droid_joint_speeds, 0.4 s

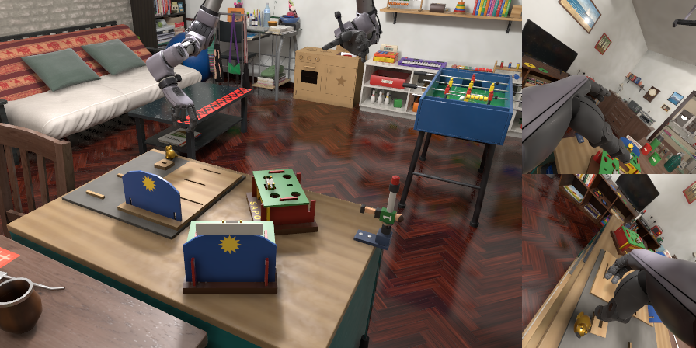R joints 0 23 91 55 -69 -72, 441 -333 920, 12 -6 -99, 45 89 0, 54, tips 15 13 124, 24 81 125, 5 81 125, -11 40 66, -27 38 59. L joints -28 15 138 155 25 -69, 431 186 1213, 83 -52 -18, -55 -81 -21, 96, tips 15 12 123, 26 -105 124, 5 -106 125, -16 -106 122, -40 -102 103. Torso joints 663. Base. Camera 1751 120 1443, -88 -12 -46, -14 99 2

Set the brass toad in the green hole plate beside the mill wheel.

[-0.23, -0.10, 0.00, -0.43, 0.72, 0.16, 0.45, 0.000, 0.000, 0.000, 0.000, 0.000, 0.000, 0.000, 0.000, 0.000, 0.000, 0.000, 0.000, 0.000, 0.000, 0.000, 0.00, 0.00, 0.00, 0.00, 0.00, 0.00, 0.00, 0.000, 0.000, 0.000, 0.000, 0.000, 0.000, 0.000, 0.000, 0.000, 0.000, 0.000, 0.000, 0.000, 0.000, 0.000, 0.000, 0.000, 0.000, 0.000]
